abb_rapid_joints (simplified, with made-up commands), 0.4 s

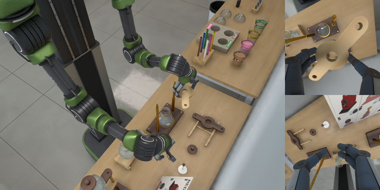R joints -6 20 84 -132 91 -68, 592 -62 290, -2 16 -99, -15 -98 -16, 26, tips 0 -22 145, 12 21 147, -12 21 147. L joints -6 1 119 -40 -106 -118, 463 246 332, 0 -1 -100, 32 95 -1, 75, tips 0 46 145, 12 -46 146, -12 -47 146. Torso joints 770. Base. Camera 854 -381 1286, -45 39 -80, 71 70 -6
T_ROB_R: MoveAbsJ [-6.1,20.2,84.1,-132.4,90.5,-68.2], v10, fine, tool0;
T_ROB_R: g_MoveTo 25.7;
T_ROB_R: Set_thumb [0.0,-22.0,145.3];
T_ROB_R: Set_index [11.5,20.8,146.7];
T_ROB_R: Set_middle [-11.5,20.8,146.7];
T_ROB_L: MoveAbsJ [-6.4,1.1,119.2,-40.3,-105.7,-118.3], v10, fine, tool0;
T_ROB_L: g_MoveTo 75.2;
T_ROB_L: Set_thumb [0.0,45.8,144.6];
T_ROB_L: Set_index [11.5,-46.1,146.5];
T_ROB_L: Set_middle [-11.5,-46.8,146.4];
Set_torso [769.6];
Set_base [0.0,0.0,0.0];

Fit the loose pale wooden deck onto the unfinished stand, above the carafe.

T_ROB_R: g_MoveTo 26.1;
T_ROB_R: Set_thumb [0.0,-22.3,145.3];
T_ROB_R: Set_index [11.5,20.7,146.8];
T_ROB_R: Set_middle [-11.5,20.7,146.8];
T_ROB_L: MoveAbsJ [-12.1,-11.9,137.3,-35.7,-102.4,-131.5], v300, fine, tool0;
T_ROB_L: g_MoveTo 60.2;
T_ROB_L: Set_thumb [0.0,16.2,139.7];
T_ROB_L: Set_index [11.5,-23.2,144.4];
T_ROB_L: Set_middle [-11.5,-21.9,144.1];
